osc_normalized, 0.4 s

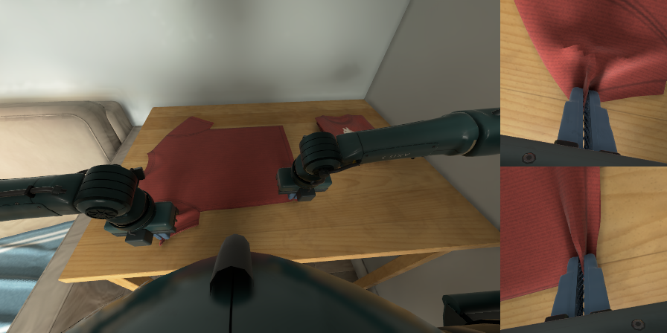R 392 -142 16, 26 0 -97, 1 -100 0, 4. L 304 184 15, 13 0 -99, 1 -100 0, 4. Base. Head -4 47. Camera 108 -5 439, 68 -5 -73, -7 -100 0

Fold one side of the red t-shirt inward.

[0.004, 0.006, 0.006, 0.000, 0.002, 0.000, 0.88, -0.003, 0.004, 0.018, -0.005, -0.004, 0.000, 0.88, 0.000, 0.000, 0.000, 0.000, 0.000]
